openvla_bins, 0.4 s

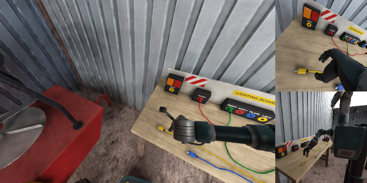R 203 198 559, -14 61 78, 75 -45 49, 44, tips 15 17 125, 24 76 126, 6 76 126, -10 41 66, -21 39 60. Base. Camera 622, 0 -70 -71

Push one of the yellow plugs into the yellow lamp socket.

104 140 129 104 95 118 116 128 128 128 128 128 128 128 128 128 128 128 128 128 128 128 128 128 128
